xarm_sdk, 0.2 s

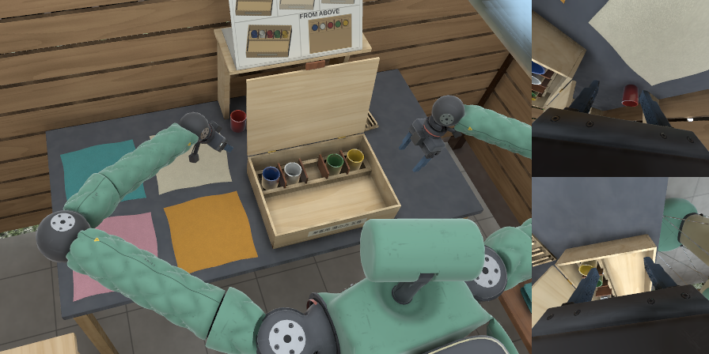R 510 -380 202, 0 26 -97, -100 0 1, 80. L 807 150 118, 26 -47 -85, 87 50 -1, 72. Base. Camera -169 453 1450, 50 -25 -83, -35 -93 7
right.set_servo_cartesian([510.3, -379.9, 202.4, 179.7, 14.9, -90.3])
right.set_gripper_position(615)
left.set_servo_cartesian([807.0, 150.4, 118.1, -179.5, 32.2, 120.1])
left.set_gripper_position(559)
base.move(0.0, 0.0, 0.0)

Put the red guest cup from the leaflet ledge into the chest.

right.set_servo_cartesian([510.3, -380.0, 202.7, 179.7, 14.9, -90.3])
left.set_servo_cartesian([854.7, 145.6, 111.2, -180.1, 32.6, 127.5])
